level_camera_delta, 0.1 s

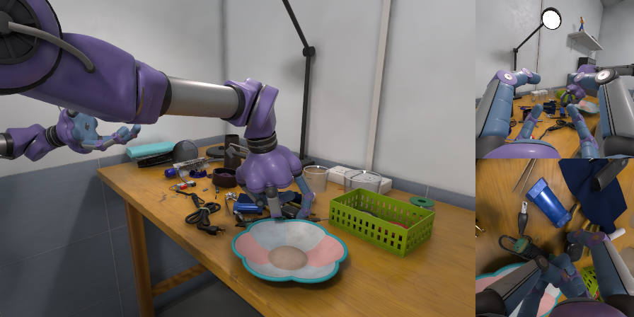R 85 330 628, 20 96 19, 98 -20 -7, 0, tips 0 35 116, 48 -1 183, -2 48 184, 20 0 139. L -298 122 799, 96 -27 -7, -26 -75 -61, 83, tips 0 52 178, 51 0 179, 0 -51 179, -51 0 179. Camera 351, 0 29 96, 100 2 0

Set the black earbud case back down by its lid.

R500501500500500500500t500499504i505500500m500505500r504500493 L500500500500500500501t500500500i500500500m500500500r500500500
